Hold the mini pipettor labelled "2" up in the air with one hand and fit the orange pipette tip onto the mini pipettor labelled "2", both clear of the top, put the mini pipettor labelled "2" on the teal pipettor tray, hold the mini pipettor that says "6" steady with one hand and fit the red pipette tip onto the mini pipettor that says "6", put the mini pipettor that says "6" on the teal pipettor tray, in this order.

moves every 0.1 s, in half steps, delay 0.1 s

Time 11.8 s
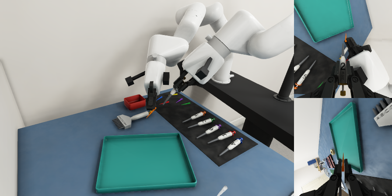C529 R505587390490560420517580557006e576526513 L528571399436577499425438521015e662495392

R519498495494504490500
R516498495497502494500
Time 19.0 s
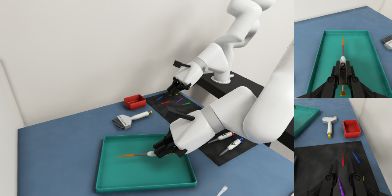C529 R530601448428562469461500592022e631507504 L510602354420560493492500600015e629520382

hold
L500514500
L500528500
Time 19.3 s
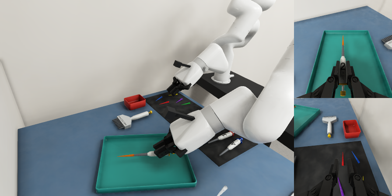C529 R530601448427562469461500592022e631507504 L510602354420560493492500600015e629520382

L500542500
L500536500499500502500
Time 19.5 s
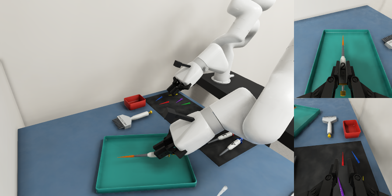C529 R530601448427562469461500592022e631507504 L510605354420560494492500600015e627522383

L500526500
L499518502
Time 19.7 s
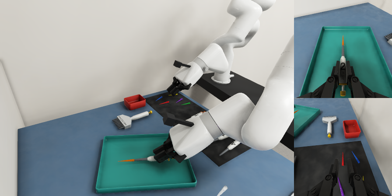C529 R530601448427562469461500592022e631507504 L510608354420560493492500600015e625524384

hold
hold
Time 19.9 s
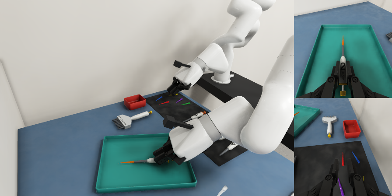C529 R530601448427562469461500592022e631507504 L510610354420559493492500600015e625525384

hold
L500500500500500500517
hold
